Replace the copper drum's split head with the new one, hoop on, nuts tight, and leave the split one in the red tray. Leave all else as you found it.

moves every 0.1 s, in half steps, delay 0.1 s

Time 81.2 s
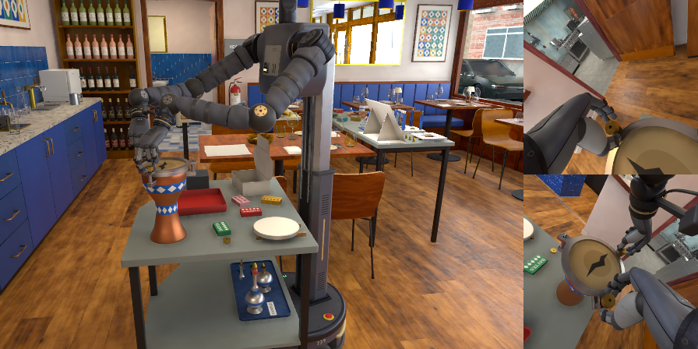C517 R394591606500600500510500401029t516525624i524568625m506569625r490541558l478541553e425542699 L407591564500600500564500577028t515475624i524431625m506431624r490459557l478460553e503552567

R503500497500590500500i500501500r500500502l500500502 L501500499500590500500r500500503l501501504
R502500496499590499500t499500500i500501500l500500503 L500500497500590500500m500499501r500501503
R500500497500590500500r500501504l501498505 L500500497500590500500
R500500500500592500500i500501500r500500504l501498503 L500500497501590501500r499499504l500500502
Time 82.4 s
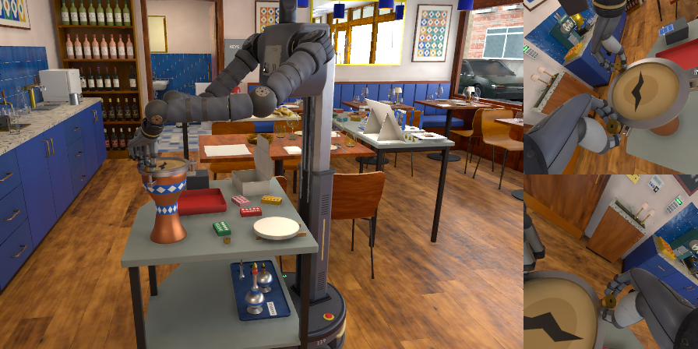C517 R394591605500600500400500491022t515528624i524565625m506566625r490540566l479539559e439555686 L407591563500600500576500435023t515473625i524434625m506435625r490460566l478461559e501538556

R500500503500424500500t502522492i499492497m500491496e469492564 L503498503500424500500t503476492i498510497m499510496r500500497
R500500503500418500500m500491496r500500497l501501497 L501498504500418500500t503478493r500500497l501500497e543524488
R499498501500414500500t501522493i498490498m500488496r500500497l501500497 L498498504500416500500t504480494i499512497m499510497r500500497
R499498501499414499500l500500498 L498498504499414501500t504483495i499511497m500509497r500500497l501500498
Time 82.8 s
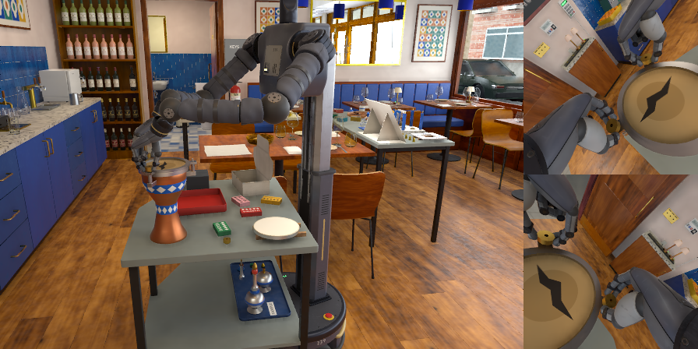C517 R394591606500600501417500444019t516531624i524564624m506566625r490540562l479540556e434553696 L408592563501600500598499480019t514470624i523435625m506437624r490460563l479461557e509541553

R499498501499412499500t500520493i498491497m500489496r500500497l500500498 L498498504499414501500t503485496i499507498m500506498r500500497l501500498
R499500501499412499500t500518494i499493498m500491497l500500498 L498498504499412501500t503488497i499505499m500504499r500500497l500500498
R497500500499410499500t499514496i500495499m500493498r500501497l500501498 L497498506500410500500t503491498i499504499m500503499l500500498
R497500500499410499500t499511497i500496499m500494498l500501498e474458483 L497498506500410500500t503494498i500503499m500502499r500499497l500500498
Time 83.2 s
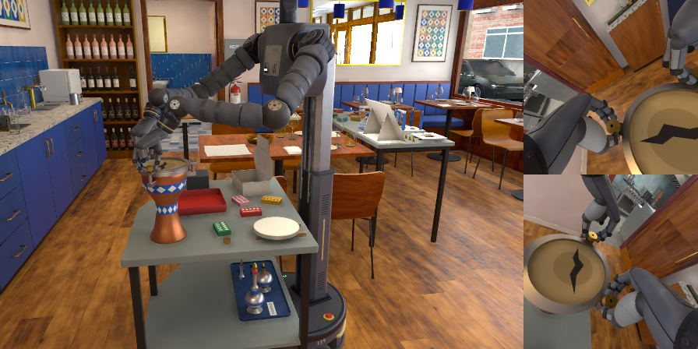C517 R394591606500600501476501403020t516530624i524564625m506566625r491540558l479540553e426545703 L408591563500600500586500550020t513471624i523435625m506437625r490460560l479461554e508548559

R497500500499412499500t499510497i499497499m500495498 L496500504500412500500t503496499i500502499m501501499r500499498l500499498
R497500500499416499500t500507498i499498499m500496499 L497500503499414501500t502497499r500499499l500499500
R499500499499422499500t500502500i500499500m500499500l500500501 L498498504499422499500t501499500i500501500m500501500r500500501l500500501
R500498497500436500500t500499500i500501500m500501500r500500501 L498498504499436499500t500501500i500499500m499500500
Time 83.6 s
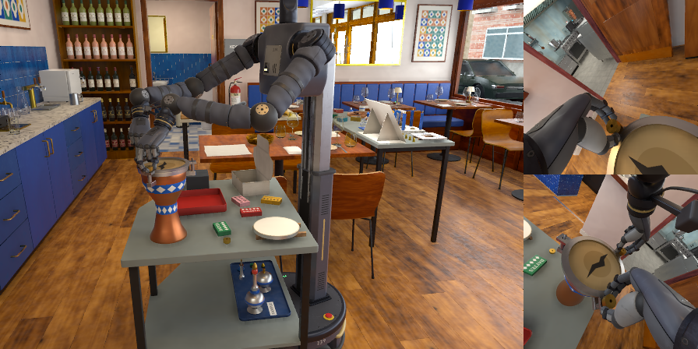C517 R394591606500600500537500407021t516529624i524564625m506566625r491541557l479541552e424538693 L408591563500600500541500591022t513472624i524434625m506436625r490459558l479460553e498550571

R500498497500462500500t499498500i500502500m500502500 L497500503499462499500t500502500i500498500m499498500r500501501
Rt499498500i500503500m500504500 L499500501t500503500i499496500m500497500
Rt499498500i500503500m500503500 Lt500503500m500497500
Li500498500
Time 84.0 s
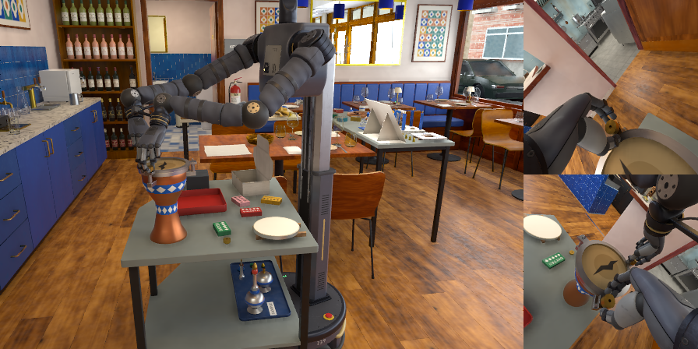C517 R394591606500600500552500414027t516526625i524567625m506569625r491541558l478541553e424536688 L407591564500600500525500597028t513474624i523431625m506433625r490460559l478460554e494549575

Rt500498500 Lt501502500r500500502l500500502
Ri500501500r500500503l500500502 Lr500499504l500501504
R500502500500516500500t500499500r499500504l500500503 L500500500500518500500t501500500m501499500r500500503e512500481
R500502500500544500500i500501500l500499503 L500500500500544500500t501500500r500500502l501500504
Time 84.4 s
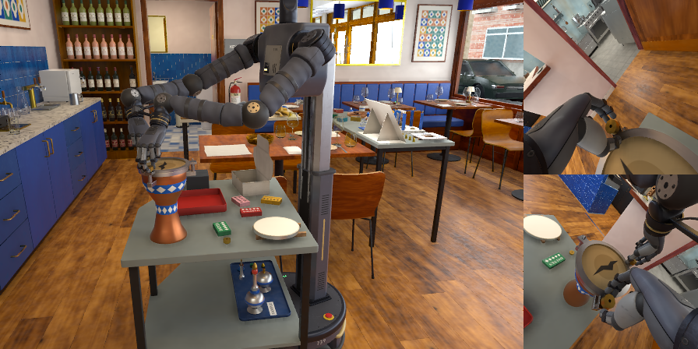C517 R394591605500600500548500412030t516524624i524569625m506570625r490541561l478540555e424536689 L407591564500600500530500595031t514476624i524430625m506431625r490460563l478461557e495549574

R501502501500566500500l500500503 L503500497500566500500r500500502l501500502
R504498502500578500500r500500502 L503500500500578500500
R504498502500584500500t499500500r500500502l500500502 L503498500500584500500r500500502l500500501
R503500500500588500500r500500502e512528537 L501498499500586500500e548482443
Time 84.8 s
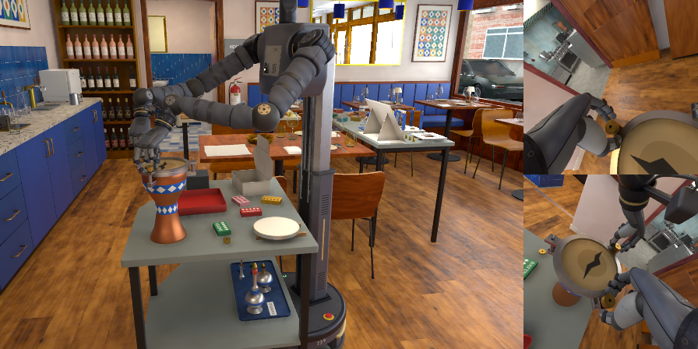C517 R394591606500600501495501400030t516524624i524569625m506570625r490541563l478540558e424542702 L408591564501600499575500566031t515476624i524430625m507430625r490460565l479461559e505550563

R500500497499588499500r500500502 L500500497501586501500r500500502
R500500497500588500500r500500502l501500501 L500500497503588500500
R500500497500588500500 L500500497501588499500
R500500500500590500500l501499501 L500498497501588501500e498462472
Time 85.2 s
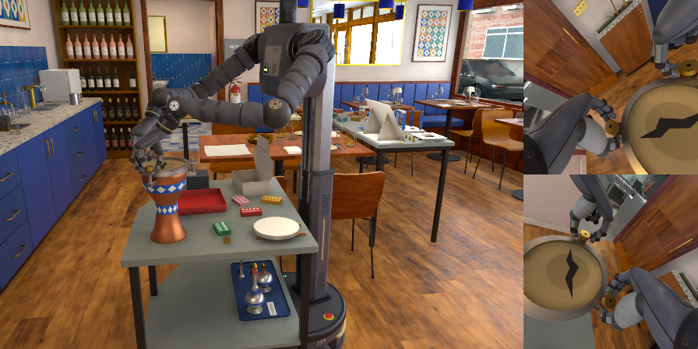C517 R394591606500600500436500423030t515524624i524569625m506570625r490541566l479540559e429549702 L408592564501600499600499507031t515476624i524430625m507430625r491460566l479461560e511544554

R500500500500588500500 L499498499501588501500
R499500499501586501500 L497498497501584501500
R500502500503582500500t500505500i500496500m500495500 L499500499501580501500t500495500i500504500m500505500
R500502500503576500500 L499500499500576500500
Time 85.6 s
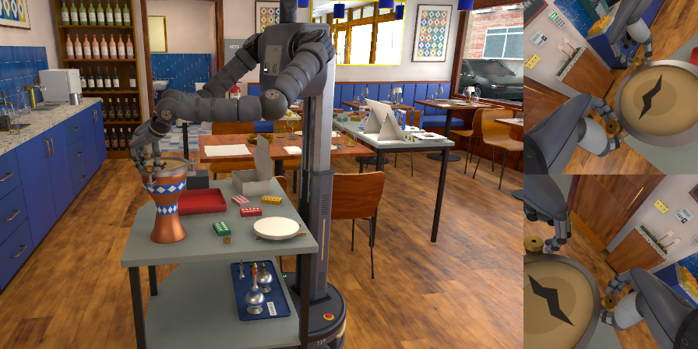C517 R394591605500600499403500476028t515525624i524569625m506569625r490541566l479539560e436553691 L408592563500600500585500448029t515475624i524431625m507431625r491460566l479461560e505538553

R500502500501554499500i500496500 L499498501500556500500i500504500
R501500501501504499500t501508498m500496499 L500498503500504500500t501495499m500503499r500500499
R501500501503458500500t502520494i499493498m499491496r500500497l500500498 L501498501500456500500t502482495i499508498m499508497r500500497l500500498
R503500503501430501500t503527490i498490497m499488495e472494561 L503498503500430500500t502479493i499509497m499509496l501500497e553532481
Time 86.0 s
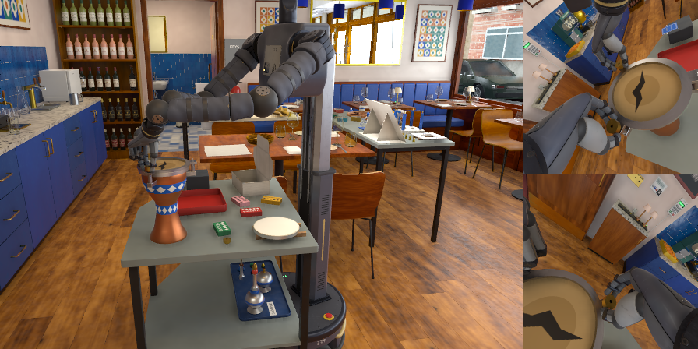C517 R394591605500600500401500483020t516529624i524564625m506566625r490541565l479539559e437553688 L408592563500600500581500441021t515471624i524434625m506436625r491460565l479461559e503538554

R500500503500418500500t501522492i499493497m499489495r500500497l501500497 L501498504500418500500i499510497m499509497r500500497e550540495
R497500503499412499500t500519494i499492498m500489496r500500497 L500498503499414501500t503481494i499511497m500510496r500500497l501499497
R497498503499412499500t499517494i499493498l501501497 L498498504499412501500
R497498503500412500500t499516495i499495499m500491497r500500497 L498498504501412501500t503483495m500509497r500500497l500500498
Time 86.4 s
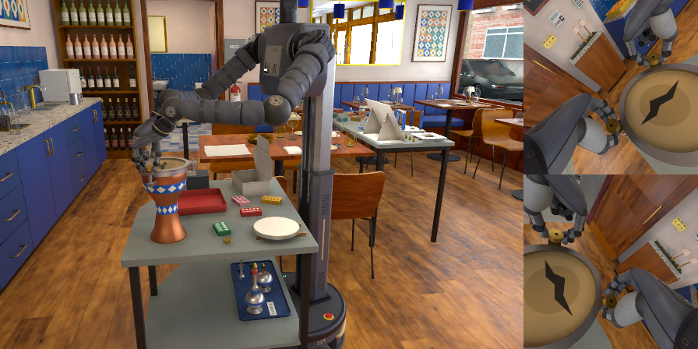C517 R394591605500600500430500429019t517530624i523563625m506565625r490540561l479539556e430550701 L408592563501600500600499499019t514470624i524435625m506436625r491460561l479460555e511544554

R496500501500412500500t498514496m500492498l500500498 L498498504501412501500t503485496i498508498m500507498r499500497l500500498
R497500500499410499500t498512497i500496499m500493498r500501497l500500498 L498498504499410501500t504488497i499506498m500506498l500500498
R496500501499410499500t497511497i500497499l500500498e472458490 L498498504497410500500t504490497i499505498m500505498r500499497l500499498
R496500501499412499500t498510497i500498500m500495498r500501497l500501498 L496498504500412500500t503492498i499504499m500504499r500499498l500499498
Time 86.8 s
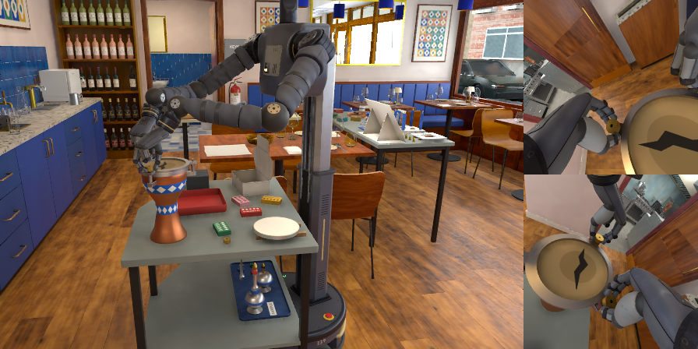C517 R394591606500600501487501401020t516529624i524563624m506565625r490541558l479540553e424542703 L408591563500600500580500560020t514471624i524435625m506436625r490460558l479460553e507550562

R494500500499414499500t498508498i500499500m500496499 L496498504500414500500t502494499i499503499m500503499
R497500497499422499500t499503500i500499500m500498500r500500501l500500501 L497498503499422499500t500497500i500501500m500501500r500500501l500501500
R499498496499436499500t500499500i500500499m500501500 L497500503499436499500t499500500i501500500m500499500r500501501l500501501
R500500497499482499500t500498500i500502500m500502500 L497500503499482499500t500501500i500498500m500498500
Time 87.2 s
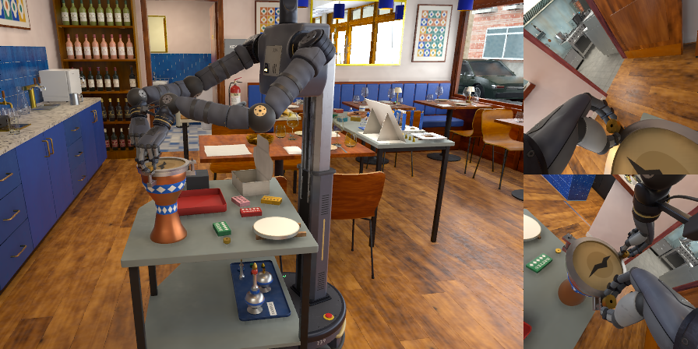C517 R394591606500600500542500409022t516528625i524563625m506565626r490541558l478540553e423537692 L408591564500600500536500593022t513472624i524434625m506435626r490460558l478460552e497551573

R500500500500532500500t500498500i500504500m500504500 L499500501499532499500t501503500i500497500m500497500e522498474
R501500501500564500500t500498499i500504500m500504500 L501500499500566500500t501503500
R503498500500580500500 L504498499500580500500m500498500
R504500499500586500500e509526546 L504498499500586500500
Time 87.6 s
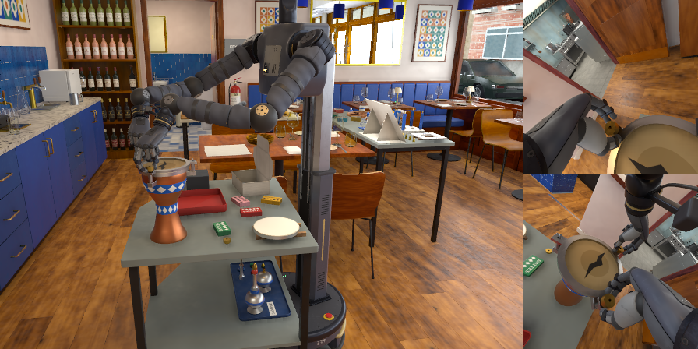C517 R394591606500600501504501400029t516525624i524568624m506570626r490541559l478540553e423540701 L408591564500600500569500573029t514476624i524431625m506432626r490460558l478460553e504551566

R501500499500586500500t499499500r500500502l500500502 L501500499500588500500m500498500r500500503l501500502
R500500500499586499500i500501501r500499504 L500502497500588500500i500499500r500500504
R500500500500588500500r500499504 L499500499501588501500t501500500r500501503l500501505
R501500499500590500500r500499505l500500502 L499498499501588501500r500500502
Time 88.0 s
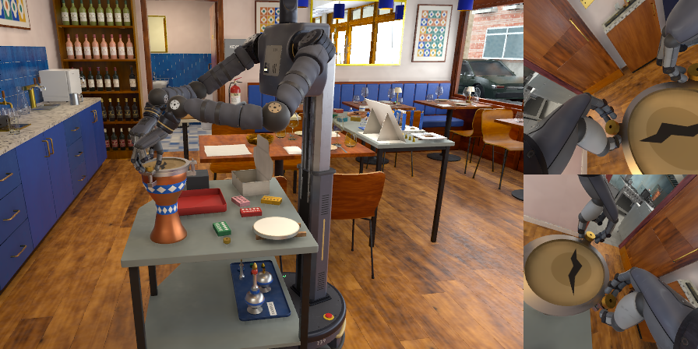C517 R394591606500600500444501417031t515524624i524569625m506570626r490540562l478540555e427546704 L408592564501600500599499517031t514476624i524431625m506430626r490461562l479461555e511547556

R500498497500590500500i500501500r500500502 L500498497500588500500r500500502l500500504e491458473
R499500499500590500500r500500502l500500502 L500498497500588500500r500500502
R500502500501588501500i500499500m500499500r500500502l501499503 L499498496500588500500t500499500i500501500m500502500r500499503
R500502500503582500500t500504500i500495500m500495500 L497500500501582501500t500495500i500505500m500506500
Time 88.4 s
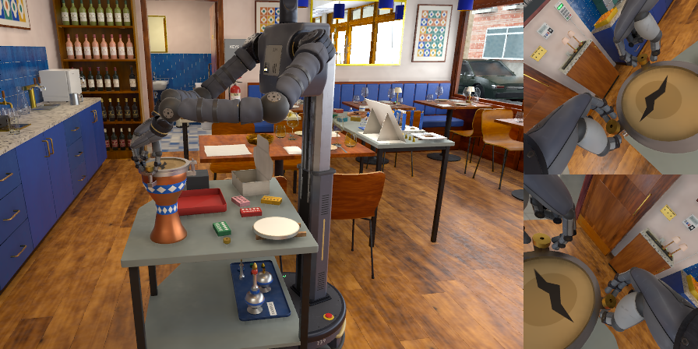C517 R394591605500600499405500468031t515524624i524570625m506570626r490540565l478540558e433551693 L408592563501600499589499454030t515476624i524430625m506430626r490461564l479461559e506539553

R500502500503570500500 L496498501501570501500
R500500500503532500500t500504500m500496500 L499498501501532501500t500498500i500501500m500501500
R501500501501482499500m500497499r500500499 L500498500500482500500t501491497i499502499m500503498r500500499l500500499
R501500504500444500500t501512497i499494498m500493497r500500498l500500498e475496553 L503500503499444499500t501484495i499505498m500505497r500500497l501500497
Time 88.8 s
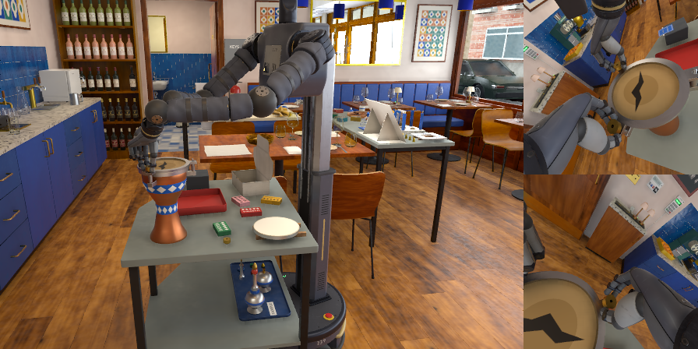C517 R394591605500600500400500491023t515527624i524565625m506566626r490540566l479539559e436552687 L407591563500600500576500435023t515472624i524434625m506435625r490460566l479461559e502537556

R503500506500424500500t501519494i498491497m500490496r500500497 L501498504500424500500t501489497i499504499m500504498
R501500504500418500500t501518494m500490496r500500497l501500497 L500498506500418503500t503484496i499507498m499505498r500500497e546526488
R499500501500416500500t501518494i499490497m500489496r500500497 L500498506500416503500t504478493i499511497m499509497r500500497l500500498
R499498501500414500500r500500497l501501498 L500498506500414500500t504478492m499509496l500500498
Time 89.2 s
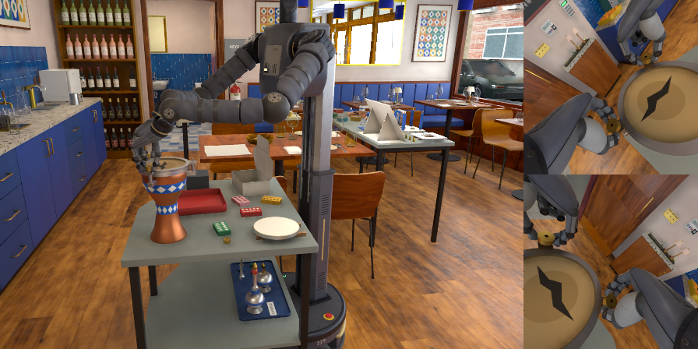C517 R394591605500600501422500437019t516530624i523563625m506565625r490540563l479539556e430549700 L408592563500600500599500488019t513469624i524434625m506437624r491460562l479461556e511542553

R499498501499412499500t500517495i499492498r500500497l500500498 L498498504500414500500t505479493i498512497m500509497r500500497l500500498
R497500503499414499500t500516495i499494498m500491497r500500497l500500498 L497496506500414500500t505482494i498511497m500507497r500500497l501499498
R499498501499414499500t500513496i499495499m500493498r500500497l500500498 L497496506499414501500t505485496i498509498m501505499l500499498
R497498500499414499500t499510497i499496499m500494498l500501498e477462483 L497498506499414501500t505488497i499507498m501503499r499499498l500499498
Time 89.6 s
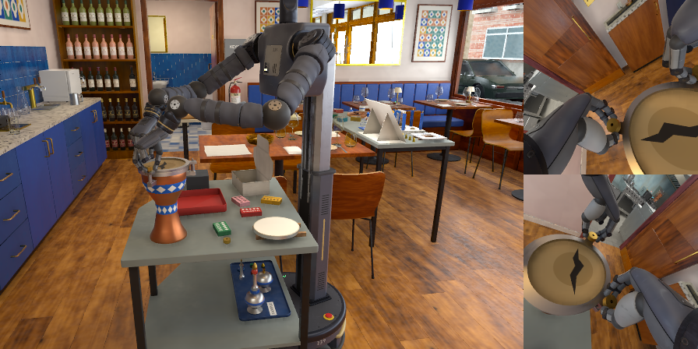C517 R394591606500600501475501403019t516529624i524562625m506565625r491540559l479539554e425543704 L408591563500600500587500549018t513469624i524434625m506438624r491460558l479460553e509548559

R496500498499416499500t499509498i499497500m500495499r499501498l500501498 L496498504500414500500t504490498i499506499m500502500l500499498
R496500498500418500500t499506499i499498500m500497499r500501499 L496498504500416500500t503494498i499504499m500502499r500499499
R500498497499426499500t500503500i500499500m500499500r500500501l500500501 L498498504499426499500t500498500i499502500m500501500r501500500l500500501
R500500497499442499500t500500499i500501500m500501500 L498500504499442499500t499501500i500500499m500499500r501501501
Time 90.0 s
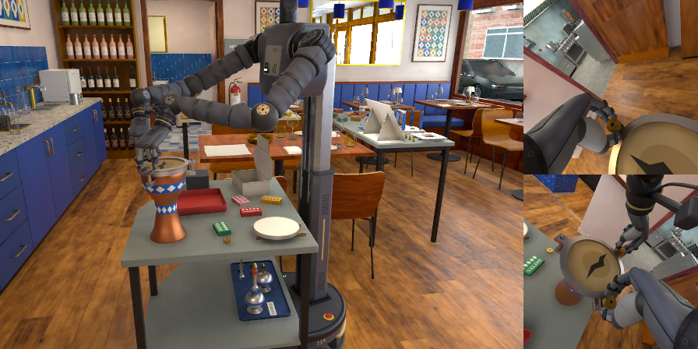C517 R394591606500600500533500406021t516527624i524562625m506564625r491540558l479540552e423537695 L408591564500600501545500590020t514470624i524433626m506437625r491459557l479459552e499550570

R500500497500488500500t500499500i500502500m500503500 L499500501499488499500t500502500i500498500m500498500r500501501e487494506
R501500499501534499500t499498500i500504500m500504500l500499500 L499500501499536499500t501503500i500497500m500497500
R503500500501566499500t499498500m500504500 L500498500500566500500t501503500i500497500m500497500
R503500503500578500500i500502500 L501498501500578500500i500499500
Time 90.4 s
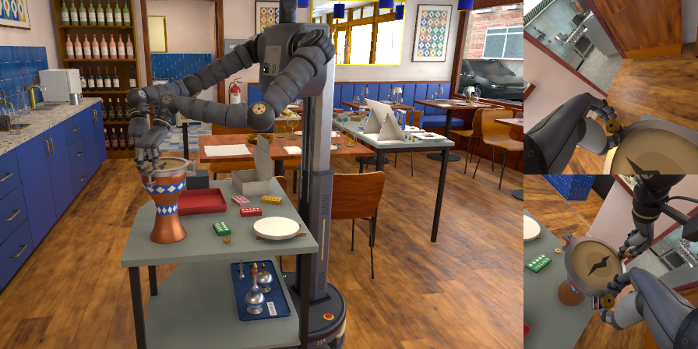C517 R393591605500600501518501402027t516525624i524566625m506568626r491540559l478540553e423538698 L407591564500600500558500582027t513474624i524431625m506433625r491460558l478459553e501550567

R504498502500582500500i500502500r500500501l501500501 L503500500500582500500
R503500500500584500500i500502500m500501500r500500502l501499502e511522527 L501500499500584500500t500501500m500499500r500500502l500500502e542480448
R501502499499584499500t499500500i500502500l500500505 L500500497500584500500
R499500499499586499500r500500502l500500504 L500500497500584500500
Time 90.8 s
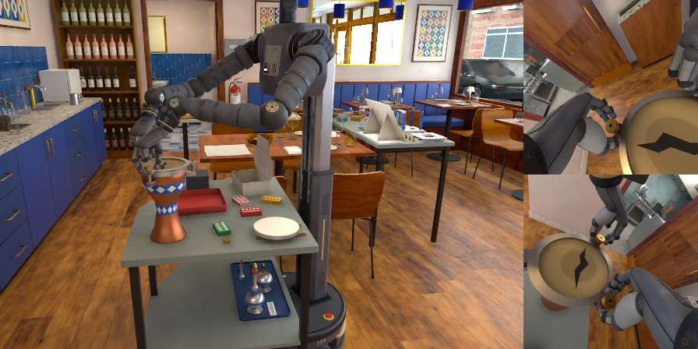C517 R394591606500600500459500409030t516524624i524569625m506570626r491540561l479539555e425543705 L408591564500600500594500533029t513475624i524431625m506432625r491460560l478459554e510547557

R500500497500588500500i500501500r500500502 L500500497500586500500t501501500m501499500r500500502l501501503
R501500499501590501500r500500502l500500502 L500500497501588499500l501502503e496462474
R500500500501588501500r500500502 L500500497503586500500t501501500r500500502
R500500500500586500500r500500502 L499500496501584501500r500500502l500500502
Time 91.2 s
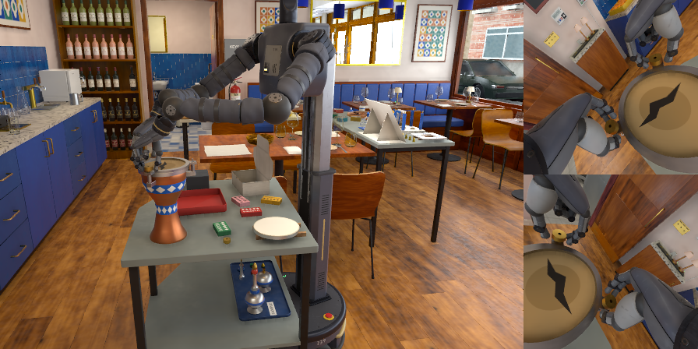C517 R394591606500600500416500445031t515524624i524569625m506570626r491540563l478539559e429548700 L408591564501600499598499478030t514475624i524431625m507431625r491460562l479461557e510541552

R500500500501580499500t500505500i500495500m500494500r499500503 L499500499500580500500t501496500i500505500m500505500r499500504l500500502
R500500500503572500500e523498433 L499498501500572500500
R500500500503542500500t500502500i500498500m500498500 L500498503500542500500t500496500
R501500501501492499500t500507498i499497499m500497498r500501499 L501500501500492500500t501494499i499503499m500502499r500499500
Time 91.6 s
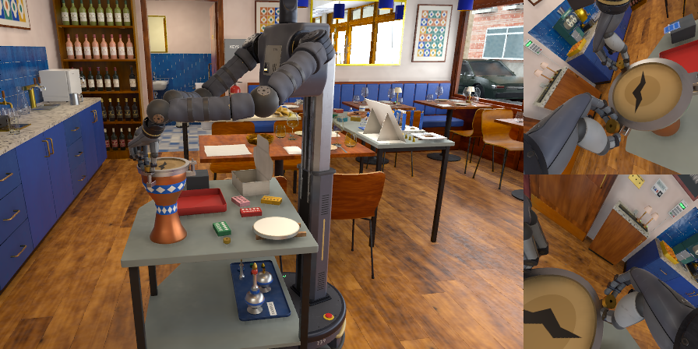C517 R394591605500600499400500497023t515527624i524565625m506566626r490540566l478539559e434550687 L407591563500600500572500431024t515473624i524435626m507434625r490460565l479461559e501536555

R503500503501448499500t501517495i499493498m500492496r500500497l501500498 L503500500500450500500t501484495i499507498m499506497r500499498l500500498
R501500504501426501500t502523493i498490497m499489496 L504500502500426500500t502478493i498509497m499509496r500500497l501500497e554536486
R500500503500416500500t501522493i499491497m499489496r500500497l501501497 L501498501500416500500t502481494r500500497e548540497
R497500503500412500500i499490497m499488496r500500497 L500498503500414500500t503481494i498512497m500512496r500500497l501499497
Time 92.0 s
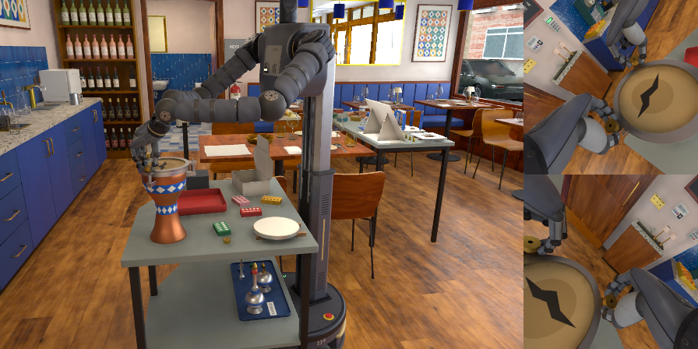C517 R394591605500600500412500452019t516530624i523563625m506565625r490540563l479539557e430549697 L408591563501600500596499470020t514469623i523435625m506434625r490460563l479461557e509542553

R497500503500412500500t500519494i499491498m500489496r500500497l501501498 L500498503499414501500t503482495r500500497
R497500503499414499500t499516495i499494498m500492497r500500497l500500498 L501498501499412501500t503484495i499510497m500511496r500500497l500500498
R497500503499414499500t498514496i499496499m501494498l500500498 L500498500500412500500t503486496i499508497m500509497r500499497l500500498
R496500501500412500500t498511497i499497499m501495498r500501497l500500498e473458506 L500498500500414500500t502490497i499507498m500507498l500500498
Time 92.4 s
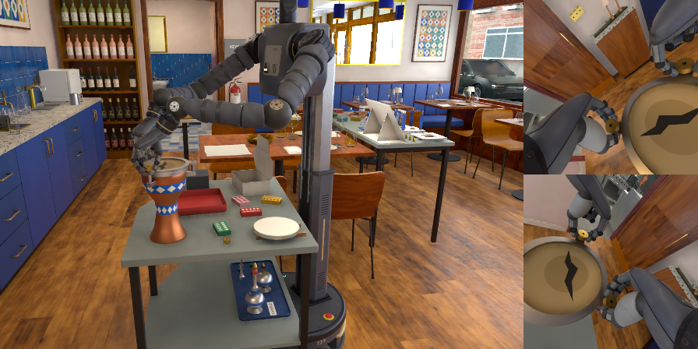C517 R395591606500600501458501409019t517530624i524562625m506565625r490540560l479540554e425543705 L408591563500600501594500533020t515469624i524435625m506435625r490460559l479460554e510548557

R493500501500414500500t497508498i499498500m501496499l500501498 L500498503500414500500t501493498i499505498m500505498r500499497l500499498
R493500501499416499500t497507498i500499500m500497499r500501498l500501498 L499498501499414499500t501495499i499505499m500504499l500499498
R496500498499416499500t498505499m500498500 L499498501499416499500t501496499i499503499m500503499
R497500497497424500500t499502500i500499500m500499500l500499500 L497498500499424499500t501497500i500501500m500501500r500500501l500500501
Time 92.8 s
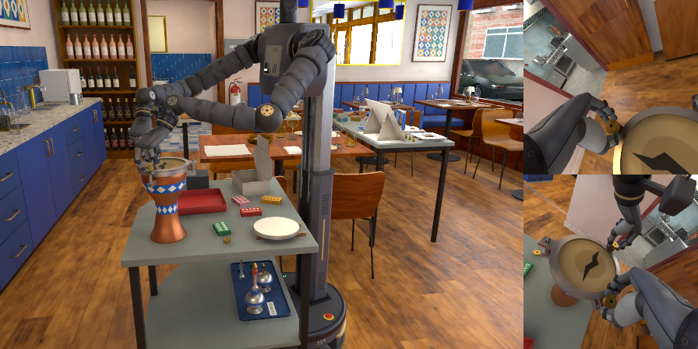C517 R394591606500600501519501402020t516529624i524563625m506565625r490541557l478541552e422537698 L408591564500600501557500582021t514471624i524436625m506435625r490459557l478459552e502551568

R497500497497434500500t501500500i500500499m500500499r500500501l500499501 L497500500499436499500t500499500i500499500m500499500
R500500497499458499500t501499500i500502500m500502500 L499500501499460499500t500500499i500497500m500497500
Rt500498500i500503500m500503500 Lt501501499i500495500m500496500l500501500
Rt499497499i500504500m500504500 Lt501502500m500496500
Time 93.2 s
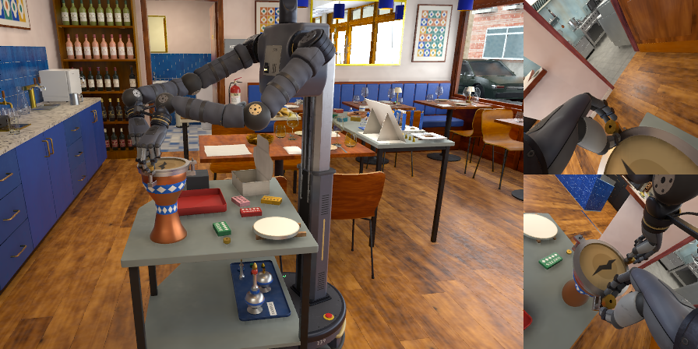C517 R394591606500600500548500412024t518527625i524565625m506566625r490541558l478540553e423535690 L408591564500600500529500596024t514473624i524434625m506432625r490459558l478460553e495551575

Lt501502500i500497500m500498500
R500498500500502500500m500501500 L500498500500502500500
R499500501500524500500 L500500500500524500500t500501500r500500502l501500502
R499502501500550500500 L501500499500552500500t500501500l501500503e537504458
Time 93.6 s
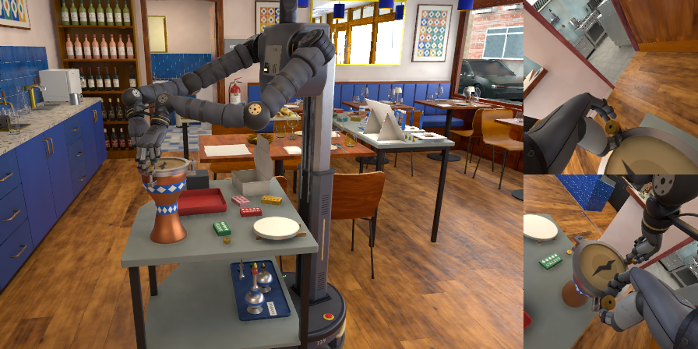C517 R394591605500600500542500409030t517524624i524568625m507569625r490541558l478540553e423535692 L407591564500600500535500594030t515475624i524430625m506430625r490459558l478460553e496551574

R501502501500570500500r500499501l501500501 L504500499500570500500r500501506
R503498500500580500500t499500500i500501500r500500503l501499502 L503498500500578500500
R504498499500582500500r500500504l501498503 L503500500500582500500l500500502
R501500499500582500500t499500501r500500503l501498503 L501500499500584500500
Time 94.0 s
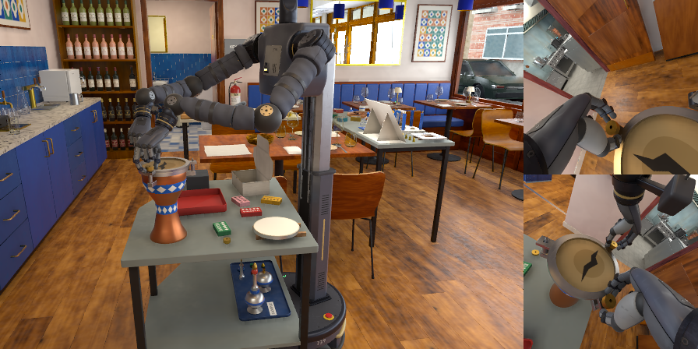C517 R394591606500600500496500400030t516524624i524569625m507569625r490540560l479539554e422538701 L408591564500600500574500567031t515475624i524430625m506430625r490460564l479460556e504551565

R500502497500584500500r500500502l500500502 L501502499500584500500r500500501l500500502
R499500499499586499500r500500502l500500502 L499500499501586501500r500500501l500500502
R500498497499588499500t499500500r500500502 L499500499503588500500r500500501
R499498499500590500500r500500502l500500502 L499498499501588499500e491456470
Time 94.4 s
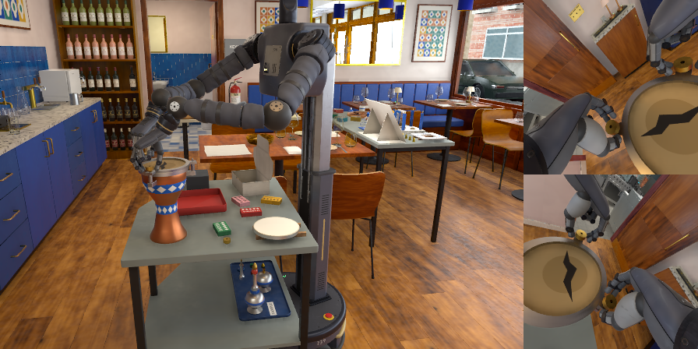C517 R394591605501600500432500426030t516524625i524569625m507569625r490540564l479538558e426544703 L408592564501600500600499502031t515475624i524430625m506430625r490460565l478461559e511545555

R500500497501590501500r500500502 L499498499500588500500r500500501l501500501
R500502500501588501500 L500498497501586501500
R500500500503584500500t500505500i500497501m500495500 L499500499503582500500t500496501i500504501m500505500
R500500500501576499500 L497498500501576501500
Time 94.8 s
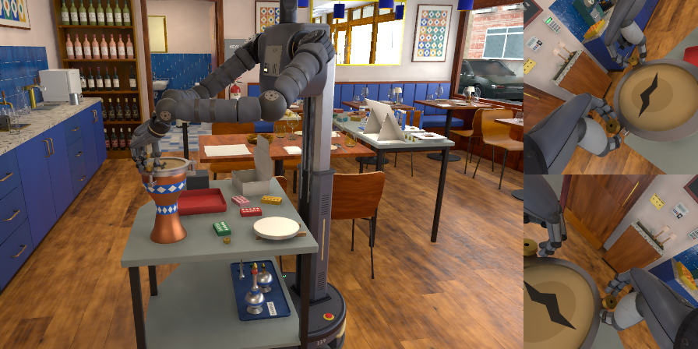C517 R394591605500600499402500481029t515525625i524569625m507568625r490540566l478538559e432549690 L408591563501600500582500443029t515475624i524431625m506431625r490460566l479461559e504539554

R500500500501546499500i500496500 L498498504501546501500t500496500i500505500m500505500
R501502501503492500500t500506499i499498499m500497499l500501500 L500498503500494500500t501492498i499505498m500504498r500500499
R501502504503444500500t501512496i499495498m499494497r500500497l501501498e478494550 L501498501499448499500t501484495i499508497m500507497r500500497l500500497
R501502504500416500500t501514495 L503500503499422501500t501483495i499508498e559542487
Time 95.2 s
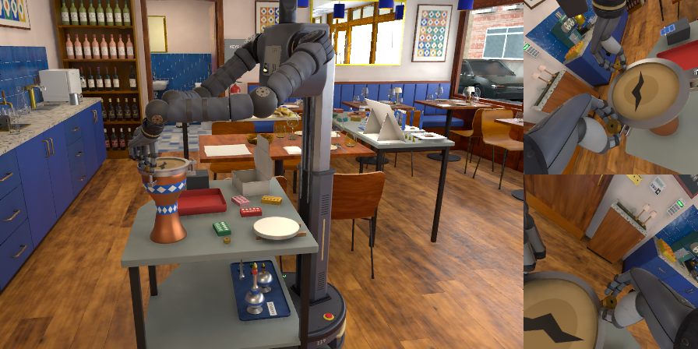C517 R394591605500600500402500482021t516529624i523564625m506566625r490540565l479539559e432548690 L408591563501600500581499441021t515471624i524435625m506437624r490460565l479461559e503538555

R500500503500406500500t500513496i499496499m500493498r500500497l501501497 L501498504499410501500r500500497e552564515
R498500504500402500500t500517494i499494498m500491496r500500497 L500498503500406500500t503485496i498509498m500506498r500500497l501500498e535564530
R497500503499402499500t500522492i499492497m500488495l500500498 L497498503500406500500t504487497i498508498m500506498r500500497l501499498
R496498501499408499500t500521493m500489496r500500497l500500498 L497498503499412501500t504489497i499506498m500504498r500500497l500499498
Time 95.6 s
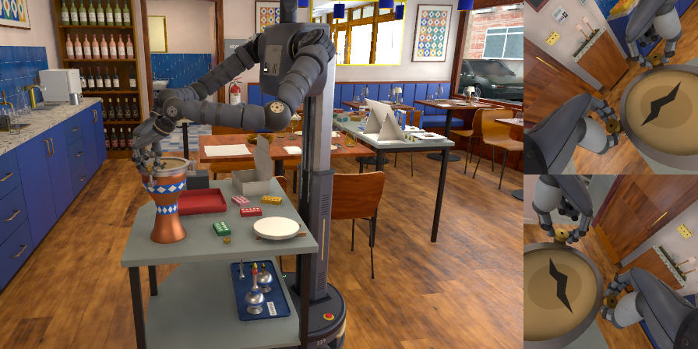C517 R394591605500600501437501423018t517531623i523563624m506565624r490540561l479540555e425544703 L408591563501600500600499504020t514471624i524435625m506437624r491460561l479460555e511550559

R496498501499414499500t499522492i499492498m500488496r500500497l500500498 L499498501499418501500t504491498i499505499m500503499r500500497l500500498
R494498500499418499500l500501498e477462499 L499498501500422500500t503493499i499504499m500501500l500500498
R494498500499420499500t498520493i499494499m500489496r500501498l500501498 L497498503500422500500t503494499i499503499r499499498l500500498
R493500498499420499500t498518494i499496499m500491497l500501498 L497498503500422500500t502495499m500501500l500499499e458508546
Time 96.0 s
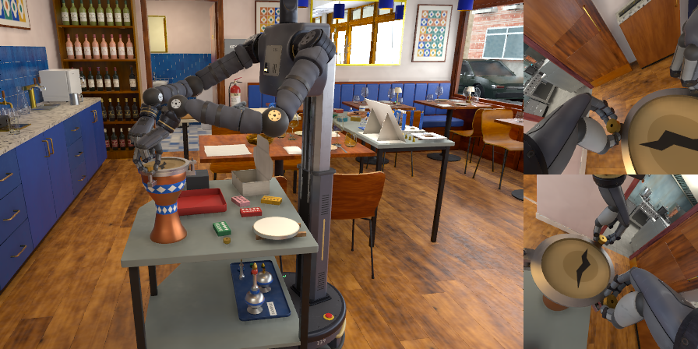C517 R394591606500600501492501400018t517531624i523562624m506565625r491540558l479541553e421537703 L408591563500600501581500559021t515472625i524435626m506436625r490460558l479460553e508555567

R497498497497420500500t498511497i500497499m500494498l500500499 L497500503499424499500t501497499i500502499r500499500
R499498496497424500500t500503500i500499500m500499500r500499501l500500501 L499500501499430499500t500499500i500501500m500501500r501501501l500500501e451490542
R499498496499442499500t500499500i500501500m500501500 L499500501499444499500t500501500i500498501m500499500
R499500496499484499500t500499500i500503500m500502500 L499500501499472499500t500502500i500497501m500498500
